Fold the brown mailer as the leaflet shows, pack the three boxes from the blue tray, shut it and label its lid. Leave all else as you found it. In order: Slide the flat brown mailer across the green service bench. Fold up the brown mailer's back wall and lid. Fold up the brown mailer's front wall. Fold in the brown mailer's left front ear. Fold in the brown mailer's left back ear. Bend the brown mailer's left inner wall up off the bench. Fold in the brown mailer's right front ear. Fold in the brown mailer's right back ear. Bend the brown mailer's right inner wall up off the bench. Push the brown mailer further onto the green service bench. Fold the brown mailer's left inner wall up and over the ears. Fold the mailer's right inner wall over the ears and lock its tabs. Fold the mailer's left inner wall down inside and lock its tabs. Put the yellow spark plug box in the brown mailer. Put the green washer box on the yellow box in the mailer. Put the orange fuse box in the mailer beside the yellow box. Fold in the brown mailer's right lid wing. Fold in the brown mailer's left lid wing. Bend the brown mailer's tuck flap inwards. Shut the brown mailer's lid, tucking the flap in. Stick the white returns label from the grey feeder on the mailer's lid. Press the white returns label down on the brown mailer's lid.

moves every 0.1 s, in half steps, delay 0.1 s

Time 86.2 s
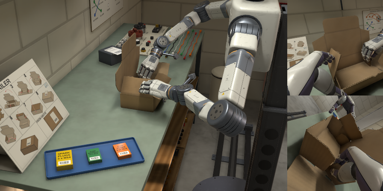C529 R508706676465593489478480404000t515541624i519554625m504551624r488549621l473550609e587632749 L518692616474572564584550479096t515510623i522393623m504395625r487396621l472397603e572657502

L500528508500478494500i499512504
L499516504i498514504
Li498515504
Li498514503
Li498514503
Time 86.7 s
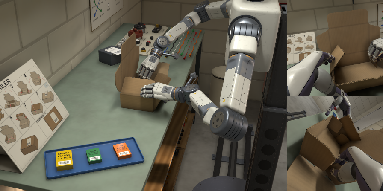C529 R508706676465593489478480404000t515541624i519554625m504551625r488549621l473550609e587632749 L518695617467571562587548491096t515510623i522396624m504395625r487396621l472397603e575662505

Li498514503
Li498514503
hold
hold
hold
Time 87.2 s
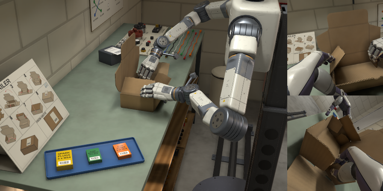C529 R508706676465593489478480404000t515541624i519554625m504551625r488549621l473550609e587632749 L518695617467571562587548491096t515510623i521398625m504395625r487396621l472397603e575662505

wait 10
Rt500526488
hold
Lt500485501i500515501m500512500r500511500l500506503
L500506500498500501500t500484501i500514500m500513500r500512500l500507504
L500504500499500504500t500486500i500512500m500513500r500512500l500507503
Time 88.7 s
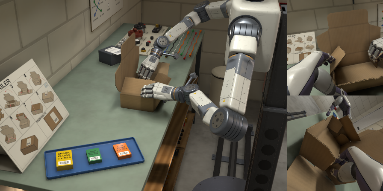C529 R508706676465593489478480404000t515541624i519554625m504551624r488549621l473550609e587632749 L518695617466571561587549491080t515499624i520403625m504405625r487404622l472402605e575662505

L499504502500500506500t500495500i501513500m500511500r500511500l500508503
L495506503500500506500i501507500m500505500r500505500l500508503
L493508504500502506500i501507500m500505500r500505500l500505501
L493508504500502506500i500508501m500505500
L493508504500502508500t500488500m500502500r500503500l499501499
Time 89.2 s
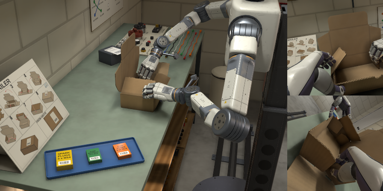C529 R508706676465593489478480404000t515541624i519554625m504551624r488549621l473550609e587632749 L517695617461568562583555492069t516495624i521409625m504412625r487414622l473416610e578664506

L493508504500502508500t501475498i500513501m500505500l499499499
L490510503501502510500t501471496i500516500m500506500l499498498
L490508503501500510500t500486498i500512500l499497498
L492510502499500513500i500514499m500507500r500508500l499505498
L490510503499502511500t499504501i500510500m500504500r500509500l500507499
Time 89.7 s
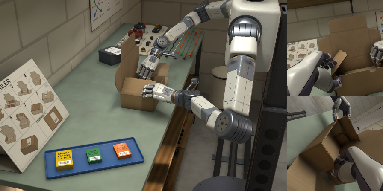C529 R508706676465593489478480404000t515541624i519554625m504551625r488549621l473550609e587632749 L515695617454563562578563493041t516474623i520416626m504419625r487418622l473417609e581666507

L486510504t498506501i501508500l500506500
L485510506t499503501m500501500
Lt499503500i500503499
Lt499502500i500502500m500499500
Lt499503500i500501500
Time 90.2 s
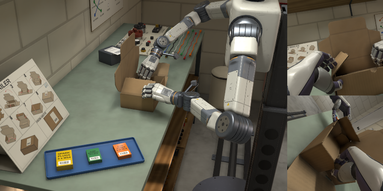C529 R508706676465593489478480405000t515541624i519554625m504551624r488549621l473550609e587633749 L514695617453562563576565492045t516480624i521419625m504421625r487425622l473423609e581667508

Lm500499500
L492510502499500498500t500503501
R502514499 L490514501505506486500t499502500
R502510501 L485518498510510475500t499502500
R500506500498500494500 L483520498507510471500
R498504501497500488500 L488524501502506475500
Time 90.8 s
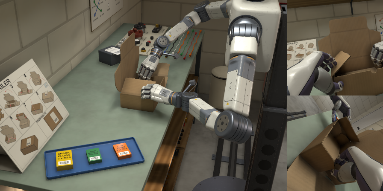C529 R508706676465593489478481404000t515541624i519554625m504551625r488549621l473550609e587632749 L513696617461563568581558493051t516484624i521418625m504418625r487425622l473423609e578665506

R496500499496500486500
R494500500496498486500 L497518503497502490500
R494500500497498490500 Lm499504501
R496500501
Li499502500
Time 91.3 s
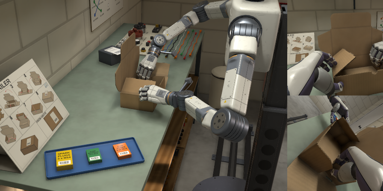C529 R508706676474596487476481405000t515541624i520554625m504551624r488549621l473550609e585632748 L512696617467565569585552492053t516485624i522417625m505416624r487425622l473423609e576663506

hold
hold
L497520503
L497522503
hold
hold
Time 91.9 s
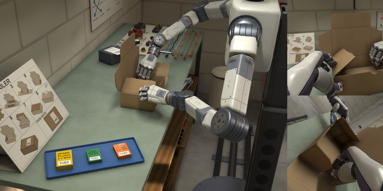C529 R508706676474596487476481405000t515541624i520554625m504551624r488549621l473550609e585632748 L512697617467565569585552492053t516485624i521417625m505416625r487425622l473423609e577664506

R500502500t500520491i500484492m501495497r500499500
R500500500t500507498i500494498m500498499
R502494499t500499500i501501500m500501500r500501500l500501500
R502480501498500499500t500497500i501503500m500503500r500504500l500504500
R509444510493502496500t499495499i500504499m500506500r500506500l499505500
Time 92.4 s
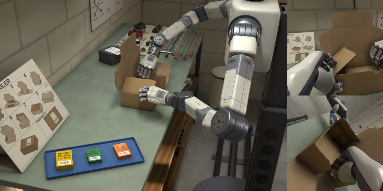C529 R508705676474596487476481405001t515538624i519556625m504552624r488549621l473550609e586631748 L512698617467565569585552492054t515485624i522415625m504416626r487425622l473423609e577664506

R517410525483502492500t500484500i500516500m500518501r500520501l499521500
R529402546467502484500t500472500i501528500m500529501r500531501l499529501
R538416567455502479500t500472500i501523501r500528501l499528501
R540436589455502485500t500482500i501516500m500516500l499520499
R538454606464500495500i501507500m500509500r500510499l502510498
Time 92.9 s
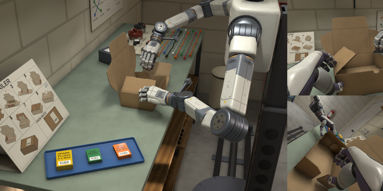C529 R516685685484592466471462412057t515510624i520583626m504581625r488581622l471583611e601628755 L512698617468565569585551492054t515485624i522415625m504416626r487425622l473423609e576664506

R538478614472500503500
R541500617477500506500
R542530613483500505500l501500500
R541552609486500504500
R542564605488500503500
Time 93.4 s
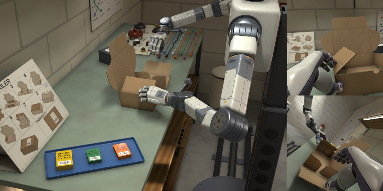C529 R526682712481583447473444422067t515506625i521588625m504588625r488588621l473590609e614629758 L512698617468565569585551492054t515485624i522415625m504416626r487425622l473423609e576664506

R540562597488500503500
R527542565l499500500
hold
Lt500505500i500501500m500498499r500492500l500495500
Lr500490500l500490500
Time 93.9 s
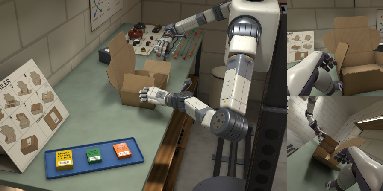C529 R532692727479578442474438426067t515506625i521588625m504588625r488588621l472589609e614633757 L512699618469566568586550491051t515485624i521418625m504420626r487425622l473423609e576664506

Lt500506500i500498500m500497500
Li500498500
R501502502
Li500499500
hold
